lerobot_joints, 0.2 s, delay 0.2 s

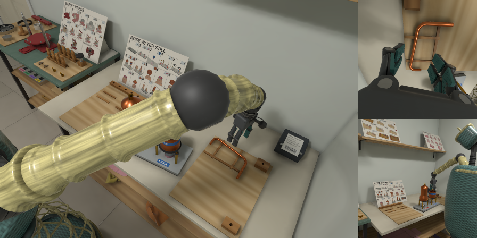R joints 138 45 0 81 -40 -55 -76, 742 -667 137, -1 1 -100, -92 38 1, 69. Torso joints 589. Base. Camera 30 -694 913, 63 28 -72, 46 -89 5
{"j1.pos": 137.8, "j2.pos": 44.9, "j3.pos": 0.0, "j4.pos": 80.9, "j5.pos": -39.5, "j6.pos": -55.2, "j7.pos": -75.8, "grip.pos": 61, "t1.pos": 589.5, "forward.pos": 0.0, "left.pos": 0.0, "turn_left.pos": 0.0}

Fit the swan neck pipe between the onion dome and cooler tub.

{"j1.pos": 134.7, "j2.pos": 46.1, "j3.pos": 1.3, "j4.pos": 79.2, "j5.pos": -40.6, "j6.pos": -53.6, "j7.pos": -80.2, "grip.pos": 61, "t1.pos": 589.5, "forward.pos": 0.0, "left.pos": 0.1, "turn_left.pos": 0.0}
